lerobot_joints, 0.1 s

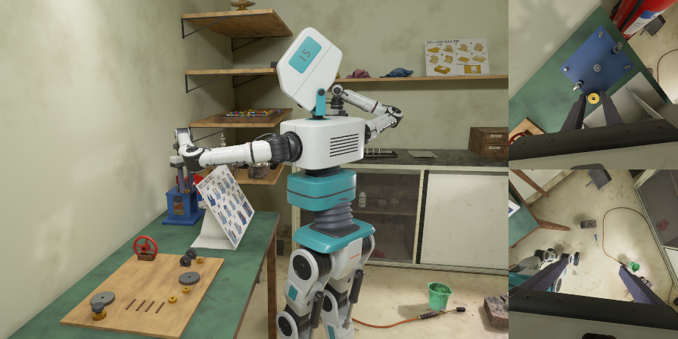R joints 168 83 -135 118 -66 115 -143, 300 -400 339, 0 0 -100, 0 -100 0, 128. L joints 78 45 -66 71 -103 101 29, 558 352 168, 0 0 -100, 12 -99 0, 36. Torso joints 389. Base. Camera -910 1092 659, 77 -60 -24, -62 -78 -2
{"right_j1.pos": 168.3, "right_j2.pos": 82.6, "right_j3.pos": -134.8, "right_j4.pos": 117.9, "right_j5.pos": -66.1, "right_j6.pos": 115.1, "right_j7.pos": -143.1, "right_grip.pos": 100, "left_j1.pos": 77.9, "left_j2.pos": 45.2, "left_j3.pos": -66.3, "left_j4.pos": 71.0, "left_j5.pos": -103.1, "left_j6.pos": 101.1, "left_j7.pos": 29.4, "left_grip.pos": 28, "t1.pos": 388.9, "forward.pos": 0.0, "left.pos": 0.0, "turn_left.pos": 0.0}

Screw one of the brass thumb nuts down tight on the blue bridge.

{"right_j1.pos": 168.3, "right_j2.pos": 82.6, "right_j3.pos": -134.8, "right_j4.pos": 117.9, "right_j5.pos": -66.1, "right_j6.pos": 115.1, "right_j7.pos": -143.1, "right_grip.pos": 100, "left_j1.pos": 76.9, "left_j2.pos": 45.0, "left_j3.pos": -64.7, "left_j4.pos": 71.4, "left_j5.pos": -104.1, "left_j6.pos": 101.7, "left_j7.pos": 56.5, "left_grip.pos": 28, "t1.pos": 388.9, "forward.pos": 0.0, "left.pos": -0.1, "turn_left.pos": 0.0}
